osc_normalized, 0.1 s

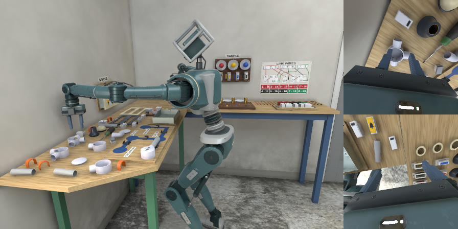R 325 -387 1001, 5 1 -100, 30 -95 0, 110. L 583 457 937, -1 0 -100, -83 -56 1, 45. Base. Camera -371 1174 1277, 44 -86 -26, -90 -44 -4

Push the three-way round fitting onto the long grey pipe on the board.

[0.000, 0.000, 0.000, 0.000, 0.000, 0.000, -1.00, 0.015, 0.002, -0.038, 0.002, 0.006, 0.008, 0.18, 0.000, 0.000, 0.000]
